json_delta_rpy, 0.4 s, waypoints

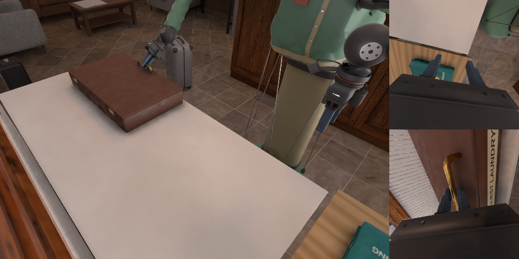R 508 -662 126, 79 -6 -61, -61 1 -79, 15. L 550 294 330, 7 0 -100, -100 1 -7, 59. Base. Camera 1146 394 736, -52 -53 -67, -72 69 1

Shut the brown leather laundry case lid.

{"right": {"position": {"x": 0.6, "y": -0.4, "z": -7.2}, "rotation": {"roll": 0.9, "pitch": -0.1, "yaw": 1.2}}, "left": {"position": {"x": 0.3, "y": 0.7, "z": -0.4}, "rotation": {"roll": -0.1, "pitch": 0.5, "yaw": 0.0}}}
